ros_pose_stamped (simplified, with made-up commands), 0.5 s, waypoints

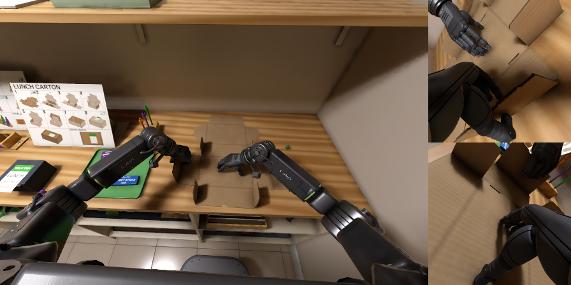R 478 -49 13, 1 2 -100, 18 98 3, 81, tips 13 -11 103, 18 89 104, 4 90 105, -10 90 102, -24 88 86. L 490 160 49, 17 19 -97, -8 98 17, 17, tips 13 -10 91, 16 -44 92, 5 -36 62, -8 -34 56, -18 -33 50. Base. Head 3 50. Camera 127 4 631, 64 3 -77, 5 -100 0
right_pose: {position: {x: 0.4784, y: -0.0491, z: 0.0133}, orientation: {x: 0.090, y: 0.996, z: 0.013, w: 0.003}}
right_gripper: {position: 0.0806}
right_thumb: {thumb_x: 0.0131, thumb_y: -0.0111, thumb_z: 0.1031}
right_index: {index_x: 0.0177, index_y: 0.0888, index_z: 0.1043}
right_middle: {middle_x: 0.0035, middle_y: 0.0897, middle_z: 0.1054}
right_ring: {ring_x: -0.0105, ring_y: 0.0897, ring_z: 0.1024}
right_little: {little_x: -0.0240, little_y: 0.0881, little_z: 0.0856}
left_pose: {position: {x: 0.4899, y: 0.1601, z: 0.0488}, orientation: {x: -0.032, y: 0.991, z: 0.091, w: 0.090}}
left_gripper: {position: 0.0174}
left_thumb: {thumb_x: 0.0128, thumb_y: -0.0101, thumb_z: 0.0908}
left_index: {index_x: 0.0160, index_y: -0.0438, index_z: 0.0918}
left_middle: {middle_x: 0.0050, middle_y: -0.0365, middle_z: 0.0620}
left_ring: {ring_x: -0.0083, ring_y: -0.0342, ring_z: 0.0558}
left_little: {little_x: -0.0182, little_y: -0.0330, little_z: 0.0503}
base: {forward: 0.0000, left: 0.0000, turn_left: 0.000}
head: {pan: 0.053, tilt: 0.872}

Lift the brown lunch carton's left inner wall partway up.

right_pose: {position: {x: 0.4780, y: -0.0493, z: 0.0054}, orientation: {x: 0.091, y: 0.996, z: -0.002, w: -0.003}}
right_thumb: {thumb_x: 0.0121, thumb_y: -0.0111, thumb_z: 0.1031}
right_index: {index_x: 0.0178, index_y: 0.0893, index_z: 0.1041}
right_middle: {middle_x: 0.0005, middle_y: 0.0937, middle_z: 0.1054}
right_ring: {ring_x: -0.0105, ring_y: 0.0899, ring_z: 0.1023}
right_little: {little_x: -0.0239, little_y: 0.0884, little_z: 0.0857}
left_pose: {position: {x: 0.4907, y: 0.1396, z: 0.0912}, orientation: {x: -0.028, y: 0.987, z: 0.126, w: 0.091}}
left_gripper: {position: 0.0000}
left_thumb: {thumb_x: 0.0154, thumb_y: -0.0360, thumb_z: 0.0843}
left_index: {index_x: 0.0197, index_y: -0.0262, index_z: 0.0811}
left_middle: {middle_x: 0.0051, middle_y: -0.0364, middle_z: 0.0565}
left_ring: {ring_x: -0.0083, ring_y: -0.0342, ring_z: 0.0514}
left_little: {little_x: -0.0176, little_y: -0.0330, little_z: 0.0470}
